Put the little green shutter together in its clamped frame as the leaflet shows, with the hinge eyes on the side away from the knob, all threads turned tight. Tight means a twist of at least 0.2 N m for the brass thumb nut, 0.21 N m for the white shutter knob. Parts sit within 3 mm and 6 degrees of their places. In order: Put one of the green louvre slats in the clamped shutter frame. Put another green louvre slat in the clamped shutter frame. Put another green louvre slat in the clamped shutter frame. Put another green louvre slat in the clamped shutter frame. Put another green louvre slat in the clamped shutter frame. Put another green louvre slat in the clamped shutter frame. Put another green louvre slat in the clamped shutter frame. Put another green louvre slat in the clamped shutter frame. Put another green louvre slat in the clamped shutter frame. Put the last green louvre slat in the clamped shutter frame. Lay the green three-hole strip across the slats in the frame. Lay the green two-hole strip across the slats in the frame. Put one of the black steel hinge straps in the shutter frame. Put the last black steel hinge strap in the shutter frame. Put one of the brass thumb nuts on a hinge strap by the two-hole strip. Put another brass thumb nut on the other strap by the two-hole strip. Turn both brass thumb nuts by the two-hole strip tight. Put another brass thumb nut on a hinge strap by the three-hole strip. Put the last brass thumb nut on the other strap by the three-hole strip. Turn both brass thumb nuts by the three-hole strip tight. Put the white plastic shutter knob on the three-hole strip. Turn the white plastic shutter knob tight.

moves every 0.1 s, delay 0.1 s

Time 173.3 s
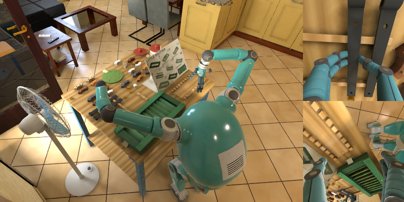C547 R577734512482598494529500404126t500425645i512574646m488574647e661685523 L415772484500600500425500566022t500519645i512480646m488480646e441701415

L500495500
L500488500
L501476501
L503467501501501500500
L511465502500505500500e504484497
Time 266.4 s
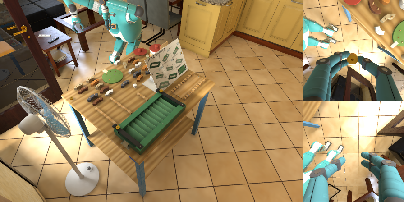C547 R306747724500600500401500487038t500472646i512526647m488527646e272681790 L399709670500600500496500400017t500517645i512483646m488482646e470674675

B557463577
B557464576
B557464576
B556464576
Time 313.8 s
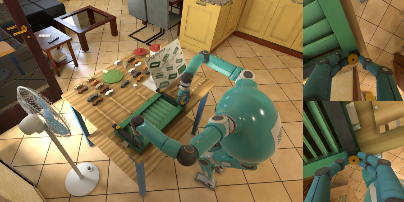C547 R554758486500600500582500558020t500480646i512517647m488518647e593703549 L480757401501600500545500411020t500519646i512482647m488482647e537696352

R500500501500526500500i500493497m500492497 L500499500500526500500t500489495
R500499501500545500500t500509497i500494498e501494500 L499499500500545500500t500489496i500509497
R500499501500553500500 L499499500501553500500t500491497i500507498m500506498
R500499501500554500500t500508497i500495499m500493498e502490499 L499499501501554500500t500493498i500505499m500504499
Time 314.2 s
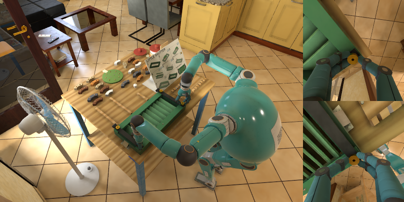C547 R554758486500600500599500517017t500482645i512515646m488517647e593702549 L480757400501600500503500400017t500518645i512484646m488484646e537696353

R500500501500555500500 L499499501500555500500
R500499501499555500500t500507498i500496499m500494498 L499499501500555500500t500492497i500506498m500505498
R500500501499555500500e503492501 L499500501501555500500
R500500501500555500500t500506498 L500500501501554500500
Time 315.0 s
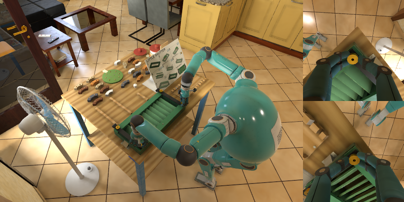C547 R554758487500600500511500401018t500482645i512516647m488518647e595695549 L479757401500600500400500504017t500518645i512483646m488484646e537696353

R500500500500554500500i500498499e502489497 L500500501501554500500t500495498m500504499
R500500500500555500500 L501500501501554500500
R501500500499555500500t500503499 L501500501500555500500
R501500500499554500500e503489497 L501500501500555500500i500505499
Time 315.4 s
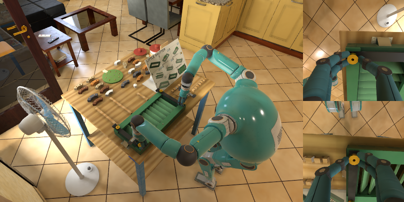C547 R554758486499600500434500425018t500482646i512516646m488517647e596690548 L479757401500600500434500575017t500518645i512483646m488484646e537696353

R500500500500554500500i500497499 L501500500500555500500
R500500500500555500500e502487494 L501499500500555500500
R500500500499555500500t500504499 L501500500500554499500
R500500500499555500500e503488495 L501500500500554499500
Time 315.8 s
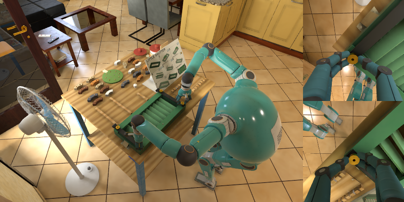C547 R554758486500600501400500496018t500482645i512516646m488517647e597685546 L480757401499600500510500599017t500518645i512483647m488484647e537696353

R500500500500554500500t500503499 L501500500501555500500t500496499i500504499m500503499
R500500500500554500500i500498499m500498499e503486493 L500500500501555500500
R500501500499555500500 L500500500500554500500
R500501500499555500500 L500500499500554500500i500504498
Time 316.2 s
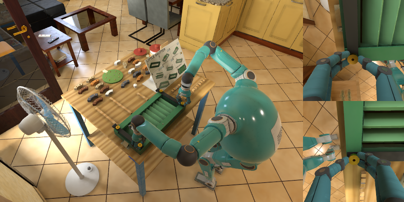C547 R554758486500600500429500570018t500481646i512516646m488517647e598680543 L480758401500600500579500561018t500518645i512483647m488484647e537696352

R500500500500554500500i500497499m500497499e503486490 L500500499501555500500t500497499i500502499m500501499
R499500500500554499500t500506498i500495499m500495499 L500500499501555499500
R499500500500555500500t500508497i500494498m500494498e504485489 L500500500500555500500i500503499m500502499
R500500500500551500500t500507498i500495499m500496499 L500500500500551500500t500494498i500505498m500504499
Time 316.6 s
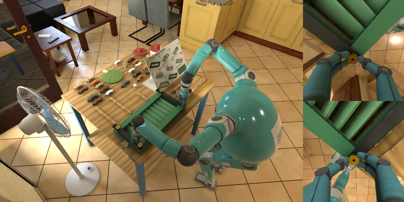C547 R554758486501600500503500600018t500481645i512516646m488516646e599675540 L480758401500600501599500483018t500518645i512483646m488483646e537696352

R500500500500532500500 L500500500500532500500t500492497i500507498m500505499
Rm500496499 Li500506498
Ri500496499 Lt500495498i500504499m500503499
Rt500505498i500497499m500497499
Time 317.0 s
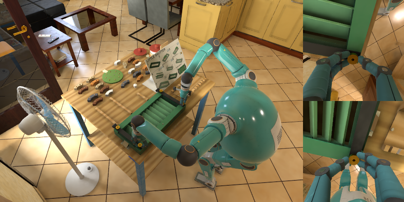C547 R554758486500600500540500592017t500482646i512516646m488516646e600671537 L480758401500600500585500448017t500518645i512484646m488484646e537696352

Rt500504499i500498499m500498499 Lt500496499i500503499m500502499
Rt500501500i500499500m500499500 Lt500498500i500501500m500501500
R500501500500496500500t500499500i500501500m500501500 L500500500500496500500t500501500i500499500m500499500
R500500500500476500500t500498500i500502500m500502500 L500499500500476500500t500502500i500498500m500498500
R500500500500456500500t500497500i500503500m500504500 L500499501500456500500t500503500i500497500m500497500
R500500501500447500500t500496500i500504500m500504500e497513510 L500499501500447500500t500503500i500497500m500497500
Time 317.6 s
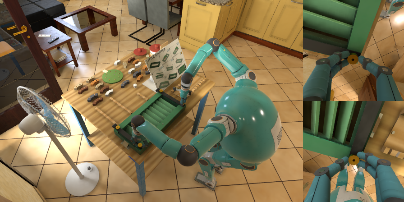C547 R554758486500600500526500597021t500480646i512518647m488518647e600672538 L480757401500600500592500461021t500520646i512482647m488482646e537696352

R501499501500445500500i500503500 L500499501500445500500
R501499500500445500500t500499500i500503500m500502500 L500499500499445500500
R500500500500445500500e497513508 L500500500499445500500i500499500m500499500
R500500501500445500500 L499501501500445500500i500499500m500499500
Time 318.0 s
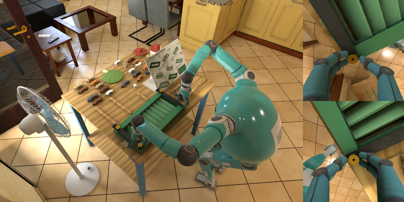C547 R554758486500600500448500585028t500476646i512521647m488521647e598679543 L480757401500600500592500540026t500523646i512480647m488479646e537696353

R500500501500445500500 L499500500500445501500i500499500m500499500
R500500500500445500500e498512506 L500500500499445500500i500499500m500499500
R500500500500445501500 L500500500499445500500t500501500
R500500501501444500500e499510506 L499500500500445501500
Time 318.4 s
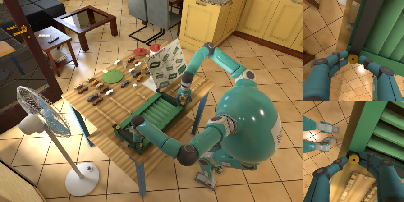C547 R554758486500600500402500519028t500477646i512522647m488522647e597684545 L480757401500600500533500594027t500523646i512479647m488478647e537696353

R500500501501444500500 L499499500500444501500
R500500500500445500500 L499500500500444500500
R500501500500445500500e498511504 L499501500500445500500
R499500501500445500500 L500500500499445500500
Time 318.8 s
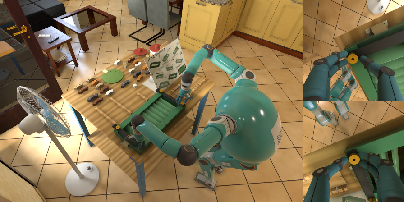C547 R554758487500600500420500440028t500477646i512522647m488522647e596690548 L479757401499600500452500588028t500524646i512478647m488478647e537696353

R499500500501445500500e498507501 L500500499499445500500
R499500500501445500500 L499500499500445500500
R500500500500445500500 L500500499500445500500
R500500500500445500500e498510502 L500500500500445500500
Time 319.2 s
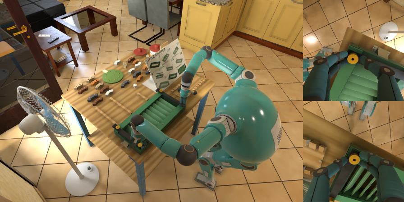C547 R554758487500600500490500401028t500477646i512522647m488522647e595694549 L479757401500600500403500525028t500524646i512478647m488478647e537696353

R499500500500444500500 L500500500499445500500
R499500499500445500500e498506500 L500500499499445500500
R499501500501445501500 L501500499500445500500
R500500500501445501500 L501500500500445501500
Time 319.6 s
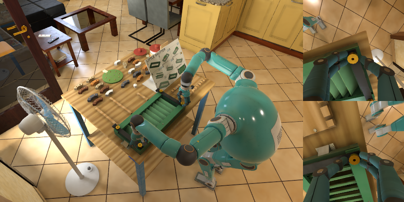C547 R554758487500600499566499425028t500477646i512522647m488522647e594698549 L479757401500600499416500446028t500524646i512478647m488478647e537696353

R500500499500445500500 L501500500499445500500
R500500499500445500500e498508500 L500500500500445500500
R500501499500444500500t500505500i500496500m500496500 L500501500500445500500t500495500i500504500m500504500
R500500499501444500500t500506500i500495500m500495500e498504499 L501501499500445500500i500505500m500505500
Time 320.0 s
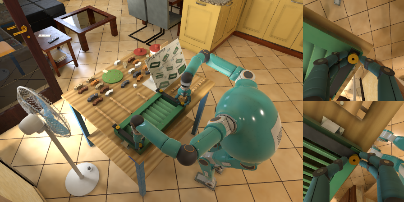C547 R553758486500600499600500498028t500477646i512522647m488522647e593702550 L479757401500600500483500401028t500524646i512478647m488478647e537696353

R500500500501449500500i500495500 L501500500499449500500t500495500m500505500
R500500500500472500500t500507498i500495499m500495499 L501500500499471500500t500493498i500505499m500505499
R500501500500499500500t500512495i500492497m500491497 L500500500500499500500t500486494i500510496m500510496
R500501500500526500500t500508496i500496498m500495498 L500500500501526500500t500484493i500512496m500511496
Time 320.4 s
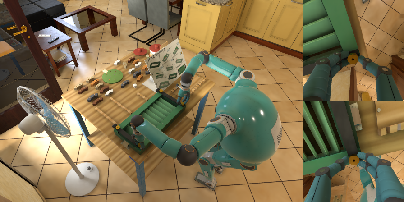C547 R553758486501600500580500560020t500481646i512517647m488518647e593704549 L480757400501600500547500412020t500519646i512482647m488483647e537696353

R500500500500545500500t500505497i500499499m500496498e501494501 L499500500501545500500t500487495i500510497m500508497
R501500501499553500500t500504499 L499500500500553500500
R501500500499554500500t500506498i500497499m500494498e503490500 L499500501500554500500
R500500500500555500500t500511496i500494498m500491497 L499500501500555500500t500489496
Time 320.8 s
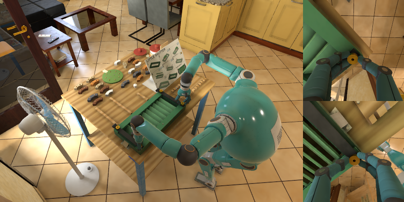C547 R553758486500600500600500508019t500482645i512516646m488519646e593702550 L480758400500600500493500400017t500517645i512483646m488484646e537695353

R500500501500555500500t500514495i500493498m500490497 L499499501501555500500i500508497m500507498
R500500501500555500500t500514494i500491497m500489496 L499500501501554500500
R501500501500554500500t500515494i500490497m500488496e502491499 L500500501500554500500t500490496
R501500500499554500500t500513494i500491497m500489496 L500500501500555500500
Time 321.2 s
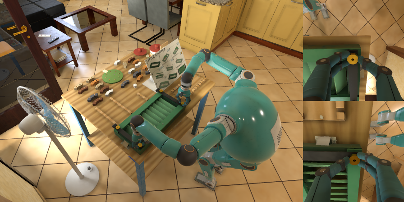C547 R554758487500600500574500433016t500483645i512516646m488517646e594699549 L479758400500600500423500436017t500517645i512483646m488484646e537696353

R501500500499555500500t500512495e502491499 L500500501500555500500m500506498
R501500500500555500500i500492497m500490497 L500500501500555500500
R500500500500555500500t500511496e502488497 L500500501500555500500
R500500500499554500500i500493498m500491497 L500500501500554499500
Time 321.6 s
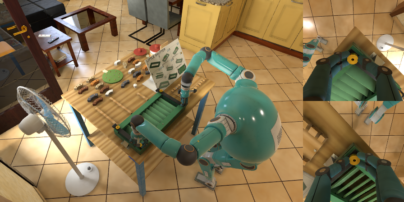C547 R554758487499600500502500400016t500483645i512516646m488517646e595695549 L479758401500600499401500513017t500518645i512483646m488484646e537696353

R500500500499554500500 L501500501501554499500
R500500500500555500500e502490497 L501500501501555500500
R500500500500555500500t500510496m500492497 L501500501500555500500
R500500500500555500500i500494498e502489496 L501500500500555500500
